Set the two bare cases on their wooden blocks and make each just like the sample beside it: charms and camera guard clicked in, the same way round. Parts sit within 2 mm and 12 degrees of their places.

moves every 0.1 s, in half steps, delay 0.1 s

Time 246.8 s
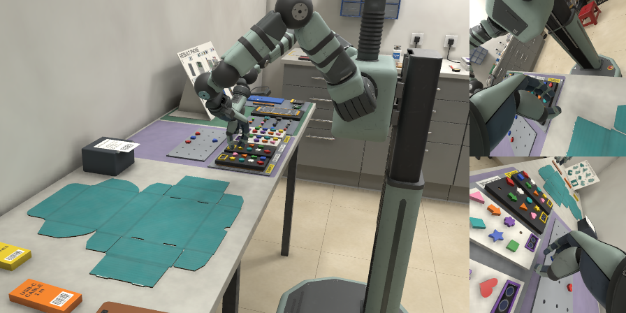C521 R501627651500600500449500414014t512521604i512558605m506537561r492534555e564542705 L503611558500600500427500431021t512477605i520444605m505444606r492466555e535517542

R418500525501536502500
R418500525501538502500
R420504525500536500500
R423510523500534500500m499500501
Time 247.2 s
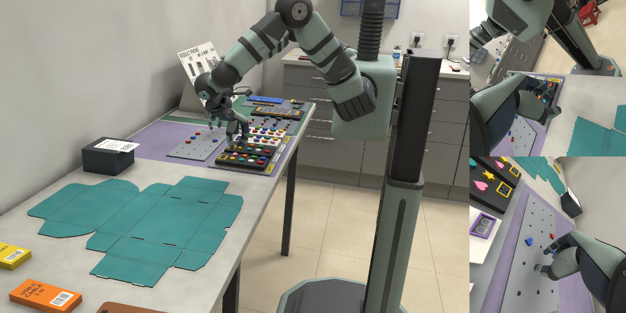C521 R482627657500600500427500432014t512521604i512558605m506537562r492534555e557545700 L503611558500600500427500431021t512477605i520444605m505444606r492466555e535517542

R431516521501532502500e463540471
R458528514501520502500
R487536506501508502500
R501522502
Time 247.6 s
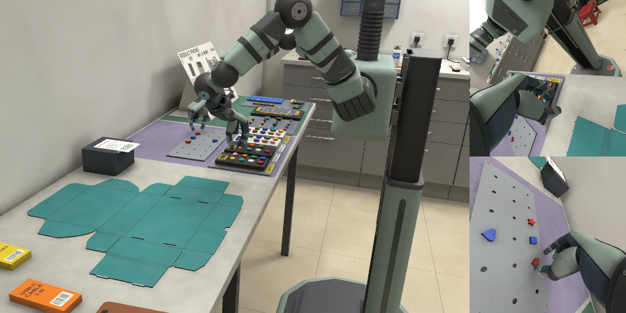C521 R468633661500600500414500449014t512521604i512558605m505537562r492534555e549554694 L503611558500600500427500431021t512477605i520444605m505444606r492466555e535517542

R504506501
hold
hold
hold
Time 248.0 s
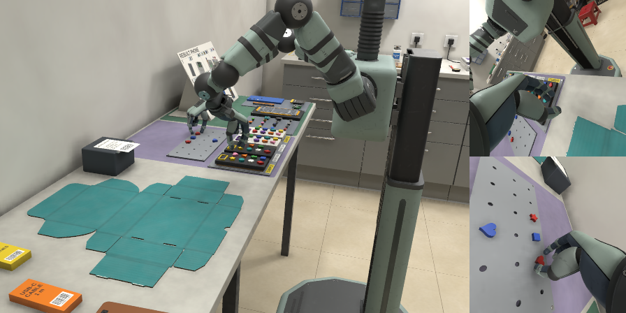C521 R468635661499600500414500450014t512521604i512558605m505537562r492534555e549554694 L503611558500600500427500431021t512477605i520444605m505444606r492466555e535517542

R502502501500496500500t500502500i500498500
R502504501500492500500t500504500i500496500
R502502499500494500500
Rt500503500i500496500
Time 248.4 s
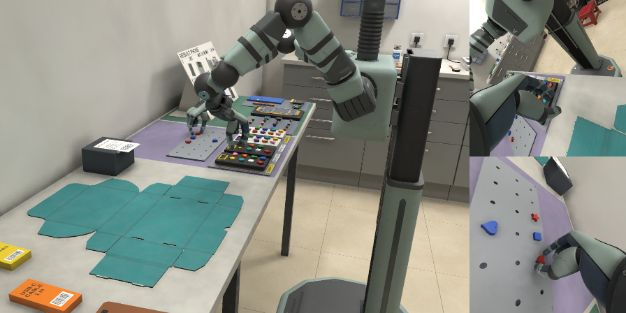C521 R467635661499600500415500447011t512523604i512556605m505537562r492534555e549555694 L503611558500600500427500431021t512477605i520444605m505444606r492466555e535517542

Rt500503500i500496500
Rt501502500
Rt501505499i501495499m500500497r500500498
Ri501496498
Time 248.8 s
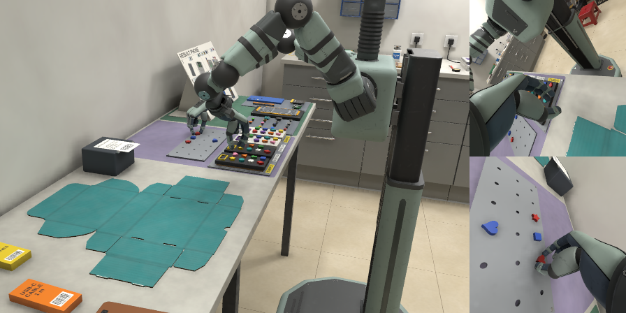C521 R468635661500600500416500446008t512524604i513553605m505537562r492534555e549555694 L503611558500600500427500431021t512477605i520444605m505444606r492466555e535517542

Rt501507498i501494498r500500497
Rm500500497
R502496499r500500498
R502486499m500500497r500500498
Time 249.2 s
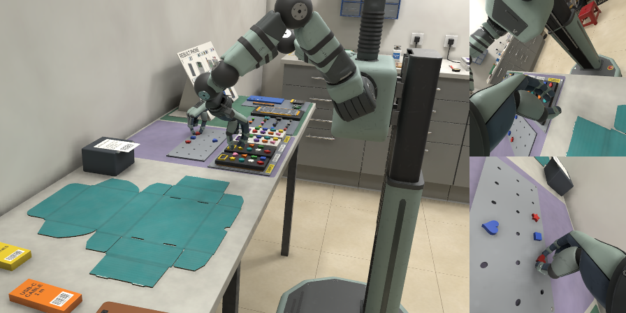C521 R468635661500600500416500447006t513525604i513552605m505537558r492534552e549555694 L503611558500600500427500431021t512477605i520444605m505444606r492466555e535517542

R506472498m500500497r500500498
R522462490r500500498
R542460480
R564474470
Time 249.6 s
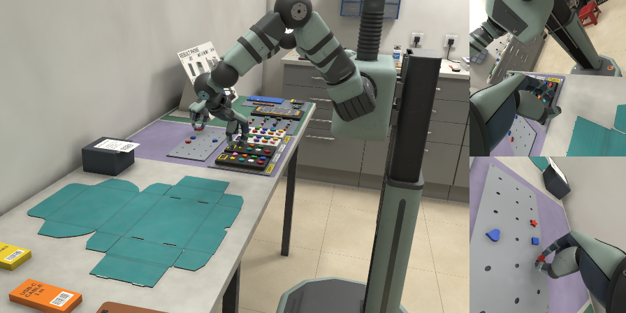C521 R471629659500600500416500446006t513526604i513552605m505537555r492534550e550551695 L503611558500600500427500431021t512477605i520444605m505444606r492466555e535517542

R582488460500502500500m500501499r500501499
R589496454e529478523
R589498454
R590498456498502499500
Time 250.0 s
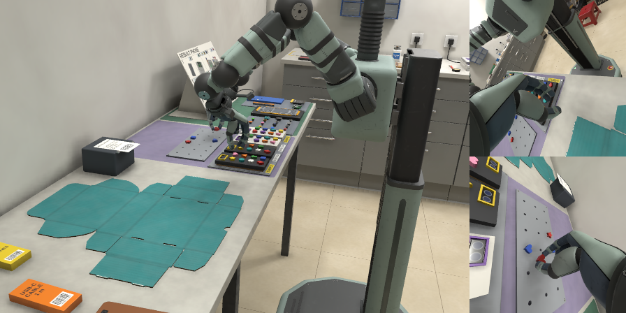C521 R488627651499600500415500447007t513526604i513552605m505538554r492535549e557543699 L503611558500600500427500431021t512477605i520444605m505444606r492466555e535517542

R589496454
R587496455500502500500
R582498458
R560508471
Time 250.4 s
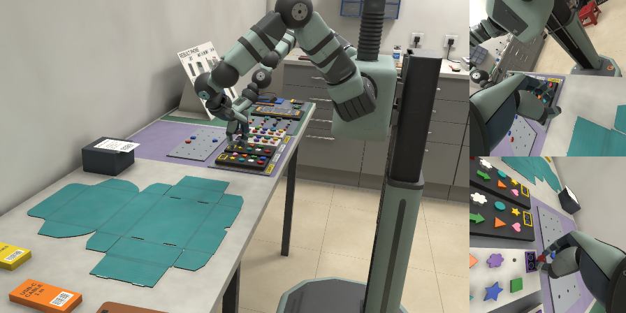C521 R509627640499600500414499449007t513526604i513552605m505538554r492535549e562537700 L503611558500600500427500431021t512477605i520444605m505444606r492466555e535517542

R538516481
R518512491
hold
hold
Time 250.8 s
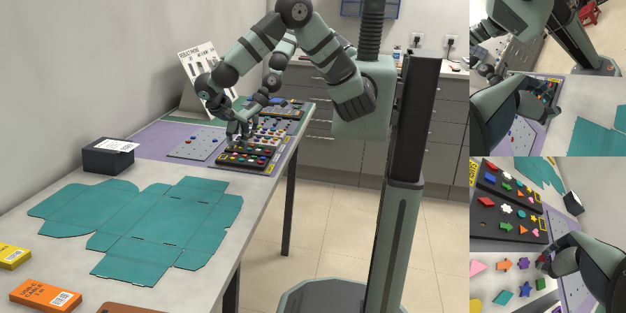C521 R514629637499600500414500449007t513526604i513552605m505538554r492535549e561537699 L503611558500600500427500431021t512477605i520444605m505444606r492466555e535518542

hold
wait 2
R503500503500502500500
R505502503
hold
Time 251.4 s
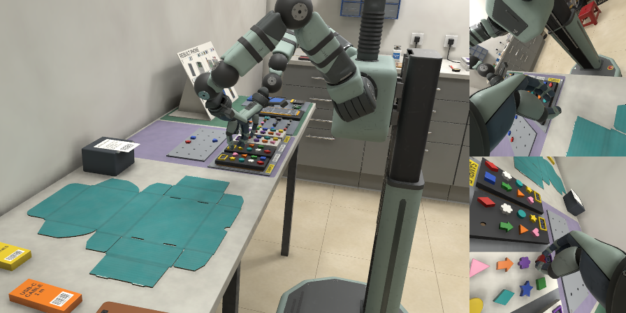C521 R514630638500600500414500450007t513526604i513552605m505538554r492535549e561537699 L503611558500600500427500431021t512477605i520444605m505444606r492466555e535517542

R502502501
R502502501
R502502499
R502502499
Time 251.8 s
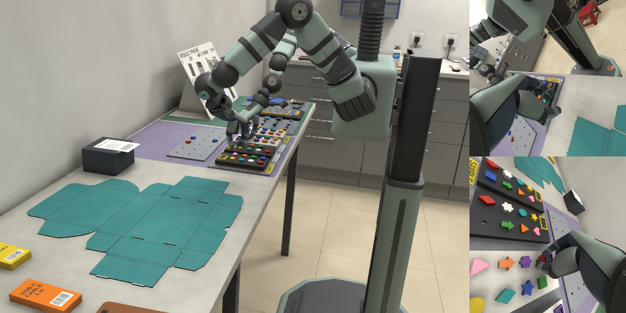C521 R514630638500600500414500450007t513526604i513552605m505538554r492535549e561538699 L503611558500600500427500431021t512477605i520444605m505444606r492466555e535517542

R502502501
hold
hold
R502500499
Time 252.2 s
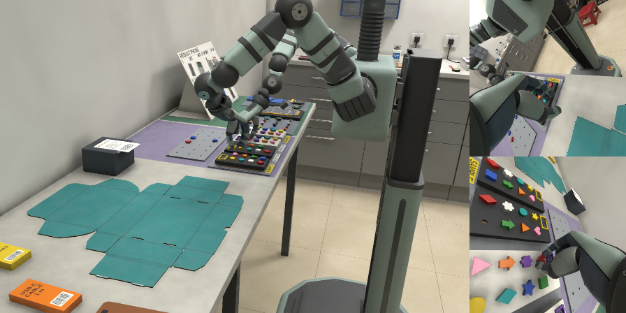C521 R514631638500600500414500450007t513526604i513552605m505538554r492535549e561538699 L503611558500600500427500431021t512477605i520444605m505444606r492466555e535517542

hold
hold
hold
Rt500503499i500497499
R502500501t500501500i500499500
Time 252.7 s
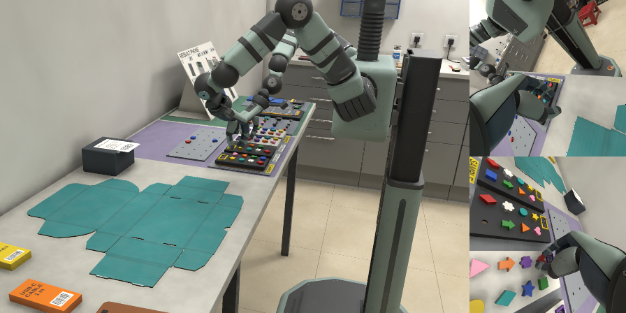C521 R514631638500600500414500450007t513526604i513552605m505538554r492535549e561538699 L503611558500600500427500431021t512477605i520444605m505444606r492466555e535517542

Rt500499500i500501500
hold
R502498499t500499500i500501500
Rt500499500i500501500
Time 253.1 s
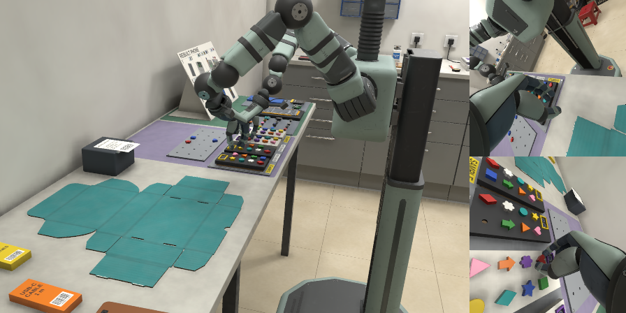C521 R514631638500600500414500450009t512524604i513553605m505538554r492535549e561538699 L503611558500600500427500431021t512477605i520444605m505444606r492466555e535517542

Rt500498500i500503500
R501496502i500502500
R495482504500496500500t500498500i500503500m500500502r500499503
R485470504500492500500t500498500m500499505r500499505
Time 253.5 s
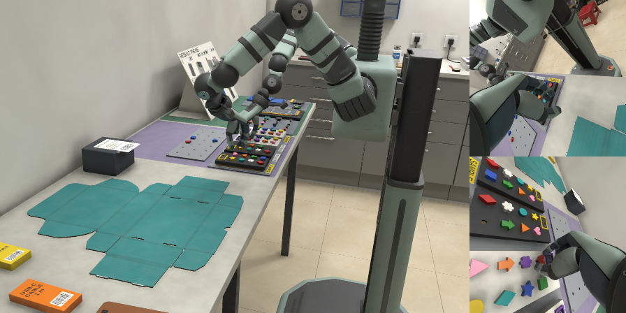C521 R514629638500600500414500449012t512522604i513556605m505538555r492535549e561537699 L503611558500600500427500431021t512477605i520444605m505444606r492466555e535518542

R463478510500482500500i499502500m500500504e504508513
R440494517500472500500t500498500m500501503r500500504e491526513
R429502520500468500500i500501500m500500502e482530503
R427504520500468500500t500499501m500500502
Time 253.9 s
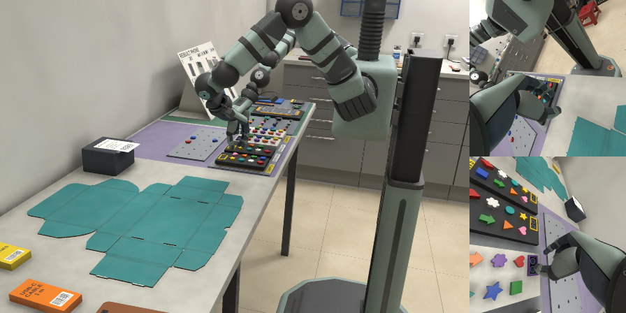C521 R502627641500600500425500434015t512520604i512559605m505538559r492534555e560541701 L503611558500600500427500431021t512477605i520444605m505444606r492466555e535518542

R428502518500468500500m500500502r500500501
R430502517501466502500m500500502
R430502517501468502500
R428502518500468500500
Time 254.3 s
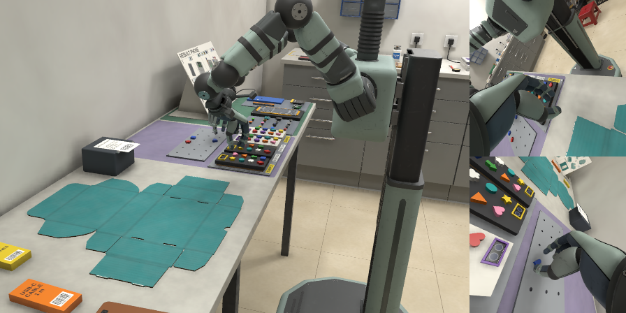C521 R487627644500600500442500419016t512520605i513559605m505537561r492534555e555545698 L503611558500600500427500431021t512477605i520444605m505444606r492466555e535517542

R428502518500468500500m500500501
R431504519500470500500
R436510518500472500500
R448518515501476502500
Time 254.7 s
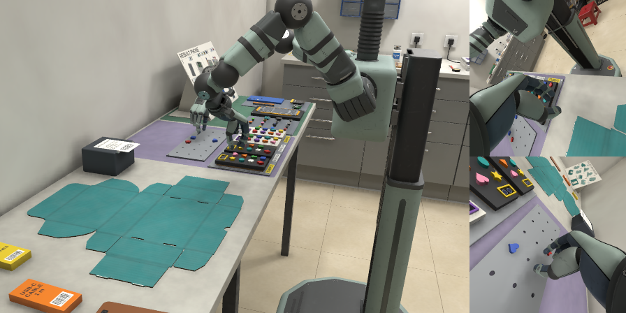C521 R471628648501600500463500407016t512520605i513559605m505537562r492534555e545554687 L503611558500600500427500431021t512477605i520444605m505444606r492466555e535517542

R468524511499484502500
R490528507
R501520504
R504506501
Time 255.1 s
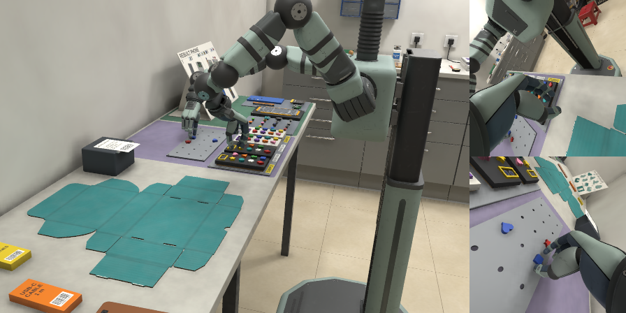C521 R465634650500600500473500404016t512520605i513559605m505537562r492534555e539567678 L503611558500600500427500431021t512477605i520444605m505444606r492466555e535517542

R504500501
hold
hold
hold
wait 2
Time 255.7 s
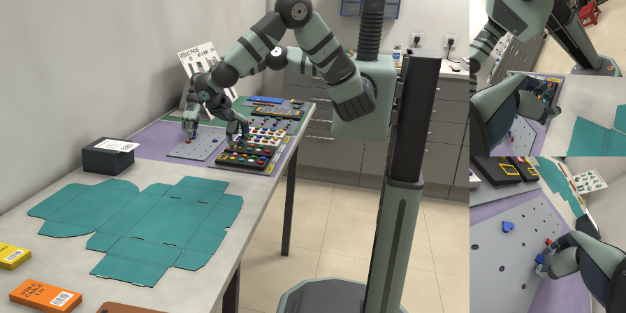C521 R465635650500600500472500404016t512520605i513559605m505537562r492534555e539568678 L503611558500600500427500431021t512477605i520444605m505444606r492466555e535517542

R506496500
hold
R504498501
hold
Rt501502500i500501501
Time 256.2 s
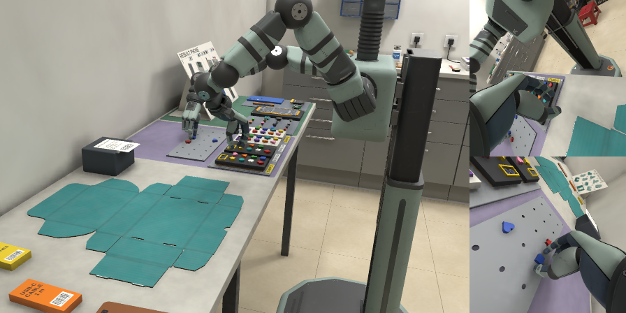C521 R465635650500600500472500404016t512520605i513559605m505537562r492534555e540567678 L503611558500600500427500431021t512477605i520444605m505444606r492466555e535517542

R504502501t501505500i500497501
R504504501t501506500i500496500
Rt500506500i500493500
Rt500501499i500496499
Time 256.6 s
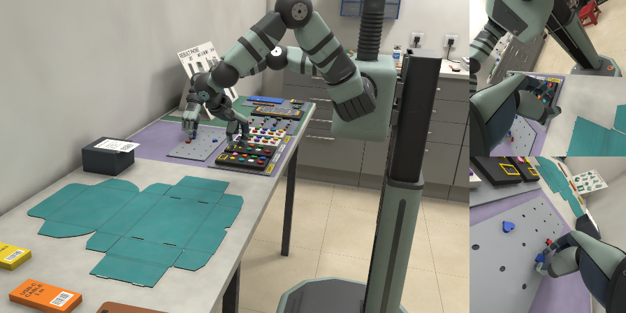C521 R465635650500600500472500404010t513524605i513557606m505537562r492534555e539568678 L503611558500600500427500431021t512477605i520444605m505444606r492466555e535517542

R504502501t500506498i500493498m500500499r500500499
Rt501509498i501492498m500500497r500500497
hold
Rm500500497
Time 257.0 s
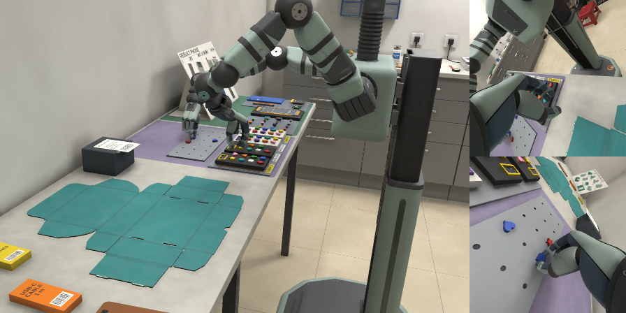C521 R465635650500600500472500404005t513527604i513552605m505537560r492534553e539568678 L503611558500600500427500431021t512477605i520444605m505444606r492466555e535517542

Rt500507498m500500497r500500498
Rr500500498
Rm500500497r500500498
R504492501
R504478501m500500498r500501498
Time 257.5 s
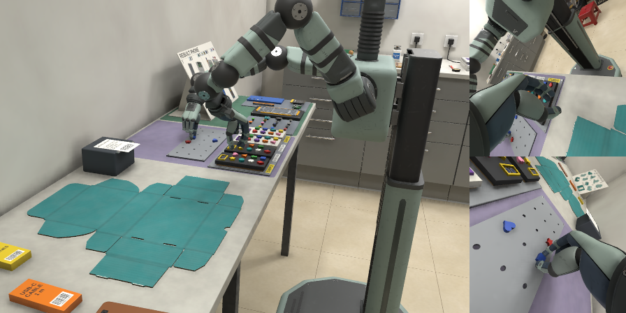C521 R465635650500600500472500404005t513527604i513552605m505537557r492534551e539568678 L503611558500600500427500431021t512477605i520444605m505444606r492466555e535517542

R517464493500500500500
R537458483
R561468473
R582484465
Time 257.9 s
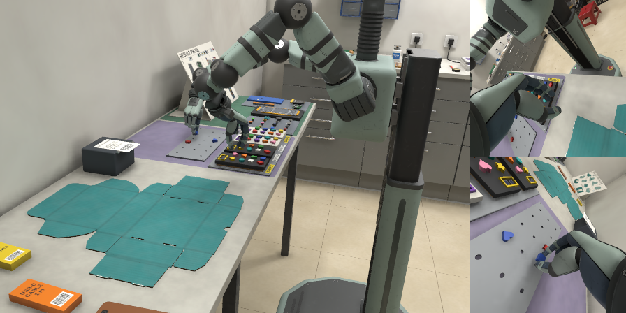C521 R468629648500600500472500404005t512527604i513552605m505537555r492535549e542560682 L503611558500600500427500431021t512477605i520444605m505444606r492466555e535517542

R593494460e535452542
R594498457e531464537
R593498455e528468527
R593498455e527472522
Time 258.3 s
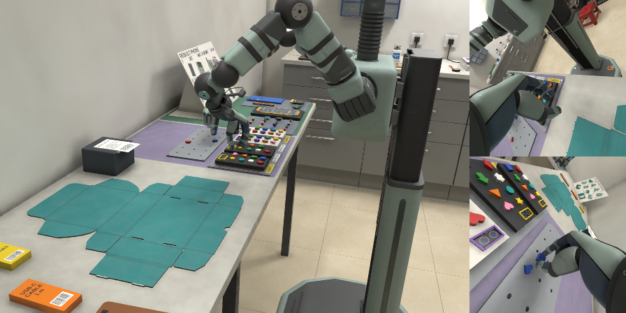C521 R487627639500600500472500404005t512527604i513552605m505537555r492535549e550547691 L503611558500600500427500431021t512477605i520444605m505444606r492466555e535517542

R594498457e524476518
R593496455
R593496455
R594498457
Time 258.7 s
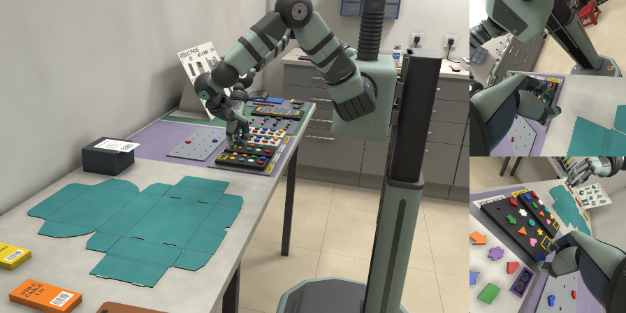C521 R510627628500600500472500404005t512527604i513552605m505537555r492535549e556539695 L503611558500600500427500431021t512477605i520444605m505444606r492466555e535517542

R590498458
R586498459
R568506469
R545514481e491512498
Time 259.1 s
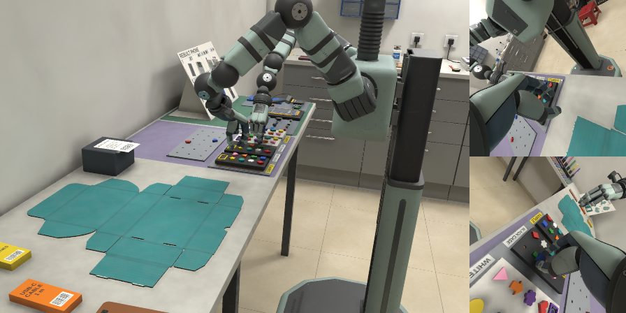C521 R529627619500600500472500404005t512527604i513552605m505537555r492535549e558536693 L503611558500600500427500431021t512477605i520444605m505444606r492466555e535517542

R523514492e490516503
Re496508501
hold
hold
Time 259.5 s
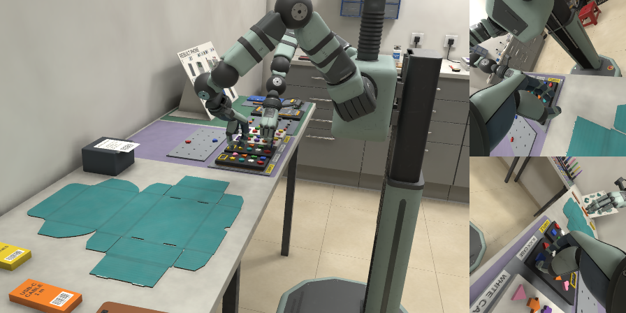C521 R532630618500600500472500404005t512527604i513552605m505537555r492535549e557538694 L503611558500600500427500431021t512477605i520444605m505444606r492466555e535518542

hold
Rt502506498i501493498m500500499r500501499
hold
hold
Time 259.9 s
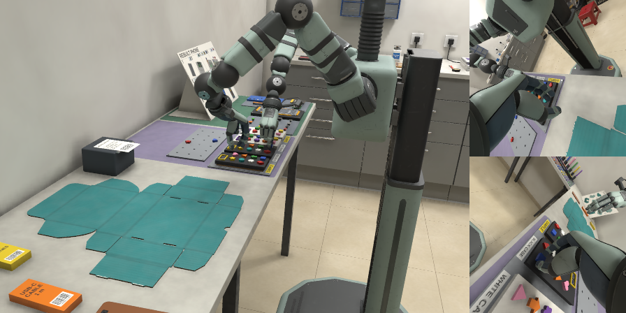C521 R532630618500600500472500404005t513527604i513552605m505537555r492535549e557538694 L503611558500600500427500431021t512477605i520444605m505444606r492466555e535518542

hold
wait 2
R502500499
hold
R502500499
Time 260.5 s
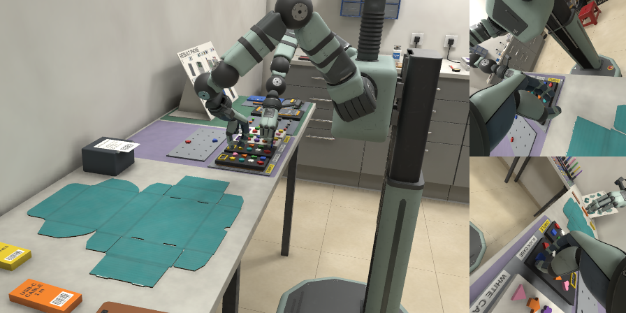C521 R532630618500600500472500404005t514527604i513552605m505537554r492536548e557538694 L503611558500600500427500431021t512477605i520444605m505444606r492466555e535518542

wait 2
R502500501t500506499
R501502502
hold
R502502499
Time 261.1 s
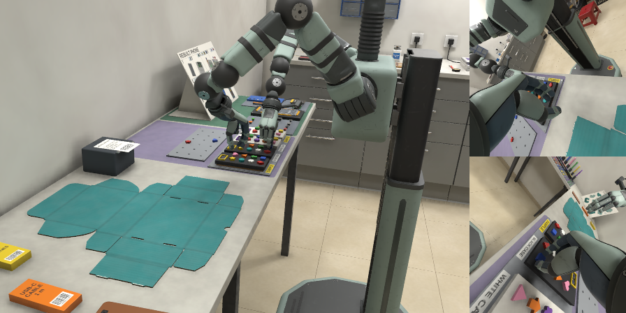C521 R532630618500600500472500404005t513527604i513552605m505537554r492536548e556538694 L503611558500600500427500431021t512477605i520444605m505444606r492466555e535518542

R502502499
R502502501
R502504501
hold
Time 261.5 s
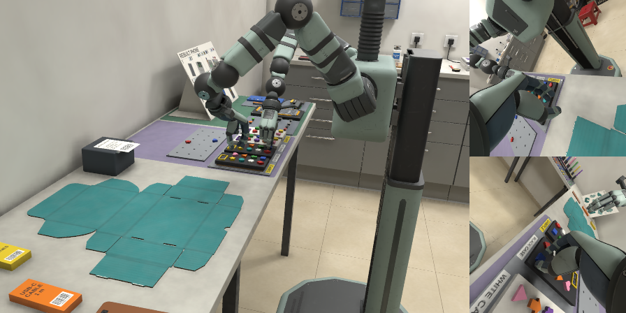C521 R532631617500600500472500404005t513527605i513552605m505537554r492536548e556539693 L503611558500600500427500431021t512477605i520444605m505444606r492466555e535518542

hold
hold
hold
R502500501t499503499i500497499
